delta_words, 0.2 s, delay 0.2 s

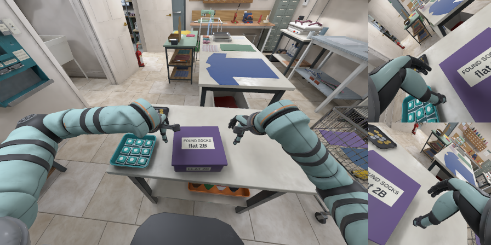R 183 370 290, -14 99 1, 7 0 100, 64, tips 13 1 104, 18 78 105, 4 77 106. L -73 372 301, 14 99 0, 6 -1 -100, 64, tips 13 -1 104, 18 -77 105, 3 -78 105. Base. Head 6 41. Camera 544, -1 73 69, 100 1 0

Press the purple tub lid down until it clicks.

R right 11 up 5 near 2 tipaway 0 open 1t500500500i500500500m500500500 L left 11 up 5 near 1 tipaway 0 close 1t500500500i500500500m500500500 B500500500
